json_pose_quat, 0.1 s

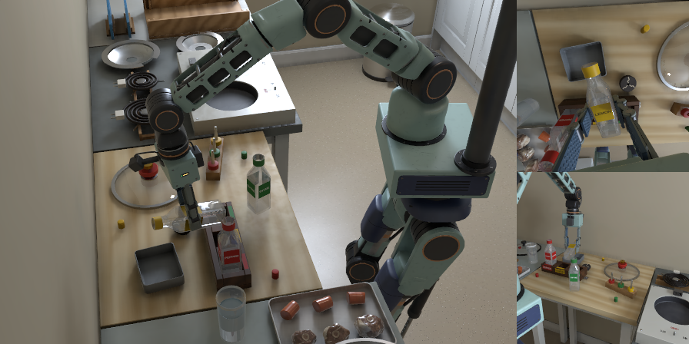R 543 213 983, -10 -3 -99, 42 -91 -1, 43. Base. Camera 378 1264 1972, 1 -77 -64, -100 -1 0
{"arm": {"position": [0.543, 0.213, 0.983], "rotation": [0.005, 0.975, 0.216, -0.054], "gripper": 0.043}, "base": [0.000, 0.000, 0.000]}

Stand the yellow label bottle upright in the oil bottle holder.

{"arm": {"position": [0.539, 0.212, 0.988], "rotation": [-0.008, 0.963, 0.270, -0.001], "gripper": 0.034}}
